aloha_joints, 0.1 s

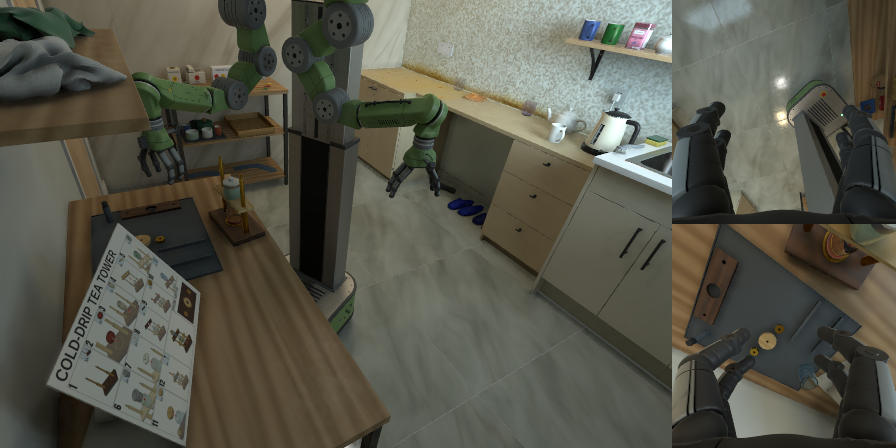R joints -1 -20 67 62 126 141 30, 471 -193 239, -1 0 -100, -11 99 0, 74, tips 19 -45 147, 18 45 147, -18 45 147, -18 -44 146. L joints 96 -57 82 80 49 -133 85, 54 464 237, 0 0 -100, 67 -74 0, 126, tips 18 74 147, 18 -74 147, -18 -74 147, -18 74 147. Torso joints 837. Base. Camera 1052 777 791, -71 -42 -57, -54 84 7
[1.675, -0.993, 1.433, 1.391, 0.853, -2.318, 1.487, 1.00, 0.018, 0.074, 0.147, 0.018, -0.074, 0.147, -0.018, -0.074, 0.147, -0.018, 0.074, 0.147, -0.010, -0.345, 1.161, 1.086, 2.195, 2.455, 0.525, 0.59, 0.019, -0.045, 0.147, 0.018, 0.045, 0.147, -0.018, 0.045, 0.147, -0.018, -0.044, 0.146, 0.837, 0.000, 0.000, 0.000]

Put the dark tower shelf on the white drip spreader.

[1.674, -0.993, 1.433, 1.392, 0.852, -2.317, 1.487, 1.00, 0.018, 0.074, 0.147, 0.018, -0.074, 0.147, -0.018, -0.074, 0.147, -0.018, 0.074, 0.147, 0.099, -0.300, 1.021, 1.129, 2.272, 2.338, 0.664, 0.59, 0.019, -0.045, 0.147, 0.018, 0.045, 0.147, -0.018, 0.045, 0.147, -0.018, -0.044, 0.146, 0.837, 0.000, 0.000, 0.000]
